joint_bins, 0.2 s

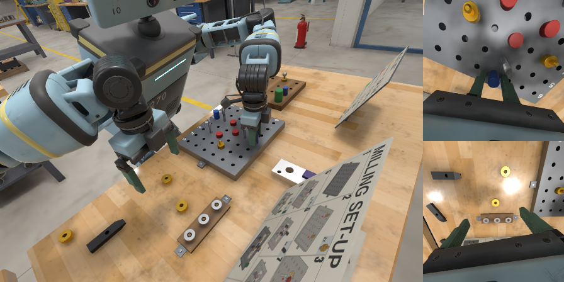R joints 150 73 -98 125 -70 102 -126, 382 -336 172, 0 0 -100, -1 100 0, 110. L joints 129 5 -100 85 -80 82 -98, 491 -37 48, 0 1 -100, -6 100 1, 34. Torso joints 365. Base. Camera 691 -524 508, -46 60 -65, 85 50 -15

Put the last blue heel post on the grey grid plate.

128 128 128 128 128 128 128 255 132 128 132 128 131 132 127 78 128 128 128 128
